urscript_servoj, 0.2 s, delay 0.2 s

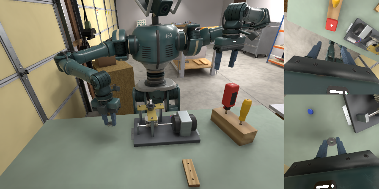R joints 82 56 -89 106 -96 85 -115, 447 -254 105, 1 1 -100, 26 97 1, 28. L joints 136 67 -112 124 -65 97 69, 338 274 298, 0 0 -100, 23 -97 0, 64. Torso joints 488. Base. Camera 956 -97 526, -87 -1 -49, 2 100 -6
servoj([1.4339, 0.9717, -1.5565, 1.8488, -1.6741, 1.4862, -1.9988]) # right
rq_move(189) # right
servoj([2.3720, 1.1628, -1.9622, 2.1575, -1.1279, 1.6993, 1.1981]) # left
rq_move(107) # left
set_torso([0.488])
set_base([0.000, 0.000, 0.0000])

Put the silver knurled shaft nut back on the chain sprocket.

servoj([1.5418, 0.8003, -1.4891, 1.9139, -1.5686, 1.6223, -2.3764]) # right
rq_move(252) # right
set_base([0.000, 0.000, -0.0001])
